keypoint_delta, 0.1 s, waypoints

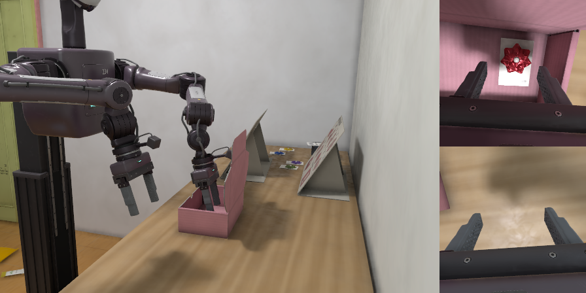R -183 352 868, 29 95 -10, -35 0 -94, 85. L -12 433 1065, 24 96 -13, -24 -7 -97, 68. Base. Camera 503, 0 23 97, 100 -2 0

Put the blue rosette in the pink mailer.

R500500501500499500500499500 L489456551498501500499501500 B500500500
